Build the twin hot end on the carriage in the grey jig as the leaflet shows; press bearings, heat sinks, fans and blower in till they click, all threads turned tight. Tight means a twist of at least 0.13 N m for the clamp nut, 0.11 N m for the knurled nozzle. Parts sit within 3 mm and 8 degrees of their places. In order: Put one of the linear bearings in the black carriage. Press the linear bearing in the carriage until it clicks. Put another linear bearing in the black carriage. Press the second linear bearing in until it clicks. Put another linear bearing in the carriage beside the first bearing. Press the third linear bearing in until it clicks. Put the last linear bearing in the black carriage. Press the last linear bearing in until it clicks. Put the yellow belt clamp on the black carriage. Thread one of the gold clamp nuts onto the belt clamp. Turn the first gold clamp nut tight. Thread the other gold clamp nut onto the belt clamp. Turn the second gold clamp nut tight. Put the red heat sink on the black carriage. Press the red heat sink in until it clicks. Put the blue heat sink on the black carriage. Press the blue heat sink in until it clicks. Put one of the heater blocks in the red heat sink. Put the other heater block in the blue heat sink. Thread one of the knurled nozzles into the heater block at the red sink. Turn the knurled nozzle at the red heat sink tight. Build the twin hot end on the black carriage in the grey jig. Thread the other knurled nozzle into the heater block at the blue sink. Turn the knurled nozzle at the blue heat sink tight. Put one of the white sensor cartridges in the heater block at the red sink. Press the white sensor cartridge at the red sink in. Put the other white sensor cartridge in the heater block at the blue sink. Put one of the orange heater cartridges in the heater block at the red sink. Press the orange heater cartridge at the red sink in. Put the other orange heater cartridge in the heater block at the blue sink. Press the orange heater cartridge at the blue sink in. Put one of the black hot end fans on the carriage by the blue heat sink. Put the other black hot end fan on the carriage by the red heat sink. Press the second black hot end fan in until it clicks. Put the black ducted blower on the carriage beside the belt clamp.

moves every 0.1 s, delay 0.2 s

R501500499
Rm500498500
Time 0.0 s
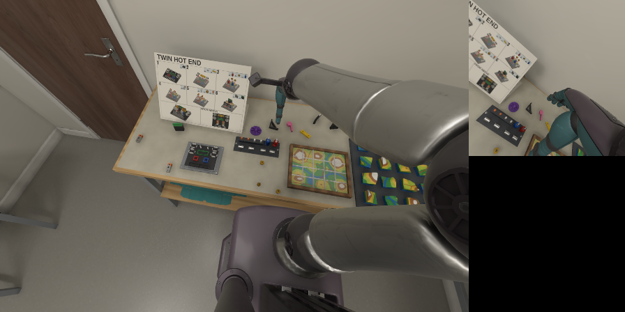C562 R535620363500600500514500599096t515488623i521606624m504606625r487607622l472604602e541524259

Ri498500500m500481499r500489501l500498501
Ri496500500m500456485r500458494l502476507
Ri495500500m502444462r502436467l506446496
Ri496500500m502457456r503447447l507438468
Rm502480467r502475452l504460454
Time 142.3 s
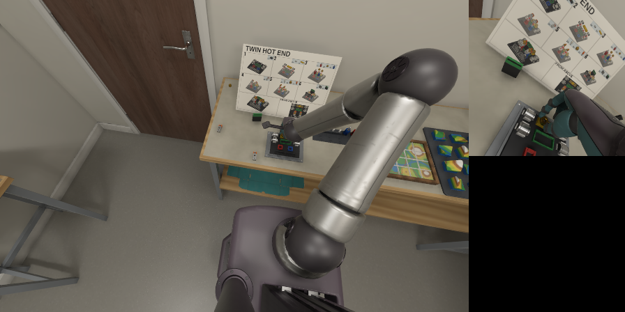C562 R556690377502600505525495597000t504537625i525555626m507544574r491541566l479540560e576561317

Rt509503499i495496498
Rt510504499i495496498
Ri495495498
Rt509506498
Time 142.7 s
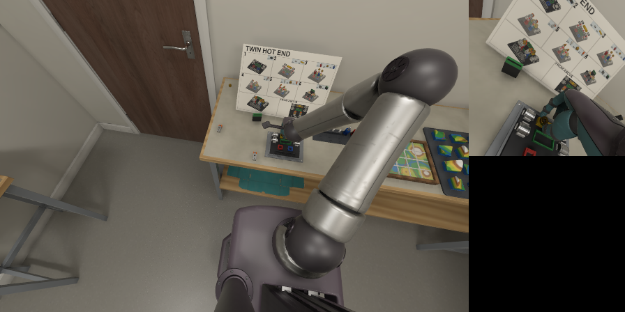C562 R556690377502600505525495597000t506535625i523557626m507544574r491541566l479540560e576561316

Rt507507498
Rt504499500i499501500
Rt502496500i499504500
Rt500496500i499504500
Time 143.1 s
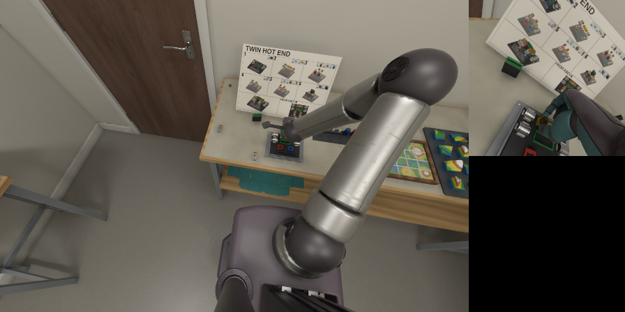C562 R556690377502600505525495597004t514532625i516560626m507544574r491541566l479540560e576561316

Rt495497500i503503500
Rt490501500i509499500
Rt487505500i512495500
Rt490507500i510493500
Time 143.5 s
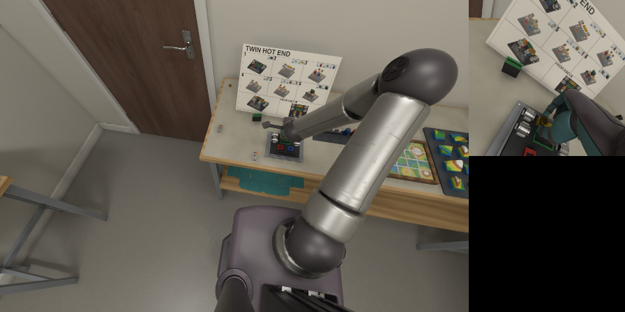C562 R556690377502600505525495597010t515529625i516563626m507544574r491541566l479540560e576561317

Rt496507499i504493499
Rt503508499i498493498
Rt506508499i495492498
Rt507505500i496495499
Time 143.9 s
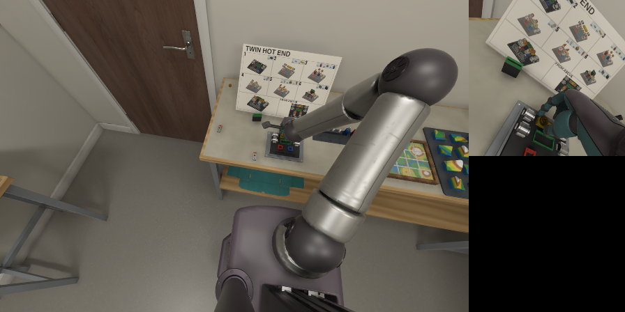C562 R556690377502600505525495597002t502534625i528557627m507544574r491541566l479540560e576561317

hold
Rt507504500i497496499
R500500499t508503499i496497498
Rt509503499i495497498
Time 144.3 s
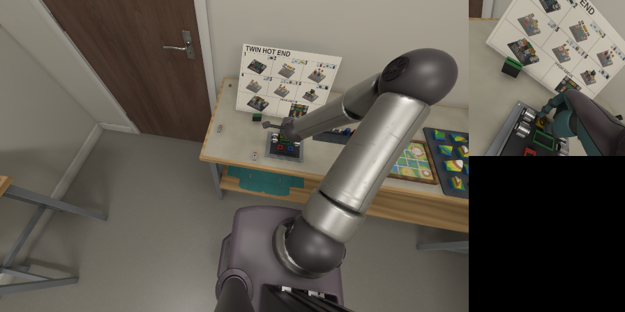C562 R556690377502600505525495597000t504537625i525555626m507544574r491541566l479540560e576561317

Rt509504498i495496498
Rt509505498i495495498
Rt509506498
hold
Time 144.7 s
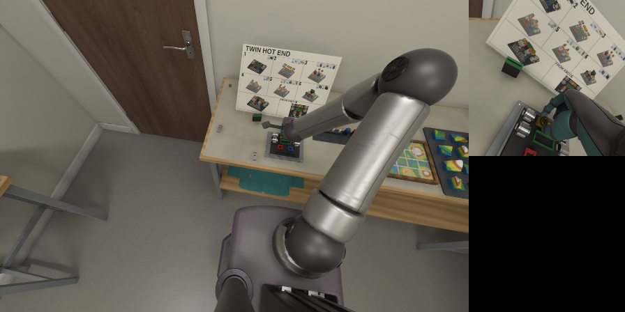C562 R556690377502600505525495597002t507534625i521558626m507544574r491541566l479540560e576562317

Rt504500500i498501500
Rt503497500i499503500
Rt502496500i499504500
Rt498496500i502503500
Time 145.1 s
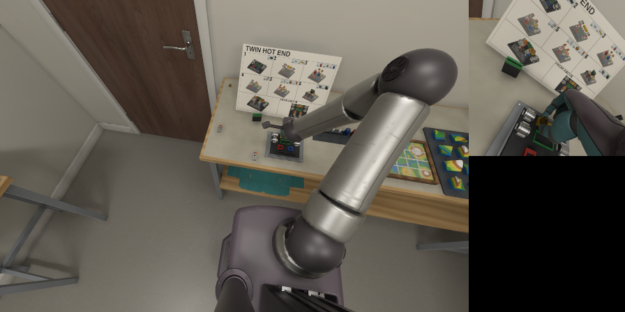C562 R556690377502600505525495597005t514532625i516560626m507544574r491541566l479540560e576562317

Rt492499500i507501500
Rt487503500i511497500
Rt487507500i511494500
Rt493508500i506493500
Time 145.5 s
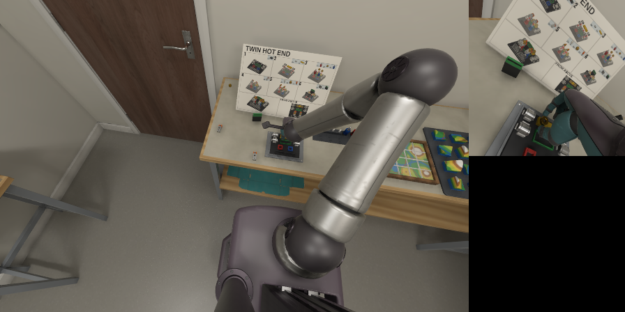C562 R556690377502600505525495597011t513528625i518564627m507544574r491541566l479540560e576562317

Rt501508499i500493499
Rt507509499i496492498
Rt507507499i495492498
Rt507504500i497495499
